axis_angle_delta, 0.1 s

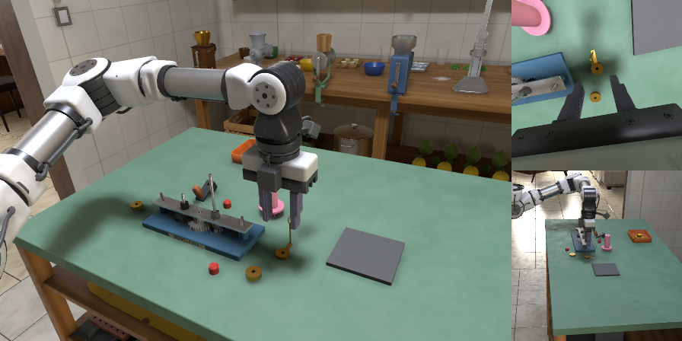R 546 -339 86, 1 0 -100, -17 -99 -1, 42. Base. Camera 51 -495 458, 82 33 -47, 34 -94 -6

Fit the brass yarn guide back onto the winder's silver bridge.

position: 0.0 0.0 -0.6; rotation: 0.35 0.93 -0.12 0.1; gripper: 3.5
base: 0.0 0.0 0.0
